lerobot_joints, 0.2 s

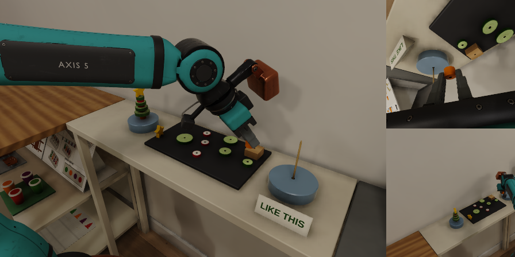R joints 44 -24 123 1 46 -2, 409 -326 124, 43 -38 -82, 68 74 1, 21. Camera -76 -454 429, 76 43 -49, 48 -87 -3
{"j1.pos": 43.6, "j2.pos": -24.0, "j3.pos": 123.3, "j4.pos": 1.4, "j5.pos": 45.8, "j6.pos": -1.5, "grip.pos": 19}

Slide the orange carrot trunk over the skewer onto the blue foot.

{"j1.pos": 46.9, "j2.pos": -19.2, "j3.pos": 116.5, "j4.pos": -0.1, "j5.pos": 47.5, "j6.pos": 0.1, "grip.pos": 0}
